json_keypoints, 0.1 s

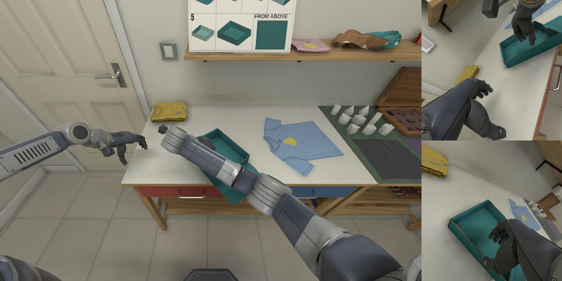R 558 45 894, 3 -1 -100, 79 -61 3, 41, tips 15 19 124, 21 75 125, 4 75 125, -12 76 122, -28 78 110. L 548 313 917, 4 -3 -100, -82 57 -5, 83, tips 14 3 124, 21 -95 125, 4 -96 125, -13 -96 122, -27 -96 107. Base. Head 0 46. Camera 115 2 1446, 70 0 -72, 0 -100 0
{"right": {"points": [555.0, 46.2, 1014.2, 534.1, 63.3, 893.4, 582.3, 26.1, 895.1], "thumb": [14.5, 18.9, 124.1], "index": [21.3, 74.7, 124.9], "middle": [4.2, 75.1, 125.4], "ring": [-12.3, 75.6, 122.0], "little": [-27.5, 77.6, 109.6]}, "left": {"points": [544.0, 316.1, 1036.6, 506.2, 342.6, 914.4, 590.7, 283.2, 919.1], "thumb": [14.4, 2.9, 124.2], "index": [21.3, -95.5, 125.2], "middle": [4.2, -95.5, 125.1], "ring": [-12.8, -96.1, 122.0], "little": [-27.3, -95.5, 106.8]}, "base": [0.0, 0.0, 0.000], "head": [-0.001, 0.799]}

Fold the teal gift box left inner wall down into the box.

{"right": {"points": [542.3, 31.7, 1025.4, 520.4, 47.0, 903.8, 577.0, 12.1, 907.4], "thumb": [14.6, 16.0, 124.1], "index": [21.3, 77.6, 124.9], "middle": [4.2, 77.8, 125.3], "ring": [-12.3, 78.4, 122.0], "little": [-27.6, 80.3, 109.5]}, "left": {"points": [544.0, 315.9, 1036.7, 506.2, 342.5, 914.5, 590.7, 283.1, 919.2], "thumb": [14.5, 2.8, 124.2], "index": [21.3, -95.7, 125.2], "middle": [4.3, -95.7, 125.1], "ring": [-12.8, -96.3, 122.0], "little": [-27.0, -97.1, 106.0]}, "head": [-0.001, 0.797]}
